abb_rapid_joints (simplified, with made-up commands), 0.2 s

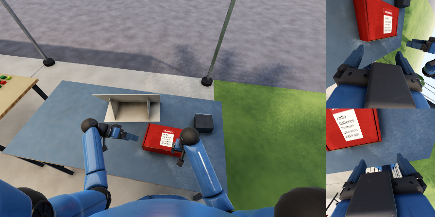R joints -22 -8 119 -1 -108 33, 368 -104 972, 6 1 -100, -20 -98 -2, 91. L joints 19 4 94 48 -108 -27, 447 177 977, 3 -74 -67, -34 -64 69, 94. Torso joints 814. Base. Head 0 54. Camera 102 0 1731, 59 0 -81, 0 -100 0
T_ROB_R: MoveAbsJ [-22.0,-8.0,119.2,-1.1,-107.7,33.0], v10, fine, tool0;
T_ROB_R: g_MoveTo 90.8;
T_ROB_L: MoveAbsJ [19.4,4.0,94.0,48.3,-107.7,-27.3], v10, fine, tool0;
T_ROB_L: g_MoveTo 93.5;
Set_torso [814.3];
Set_base [0.0,0.0,0.0];
Set_head [-0.1,54.0];

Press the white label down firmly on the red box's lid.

T_ROB_R: MoveAbsJ [-21.9,-7.7,118.8,-1.2,-107.9,32.8], v10, fine, tool0;
T_ROB_R: g_MoveTo 93.8;
T_ROB_L: MoveAbsJ [19.5,4.1,93.6,48.3,-107.9,-27.4], v10, fine, tool0;
Set_base [0.1,-0.1,0.0];
Set_head [0.0,54.0];
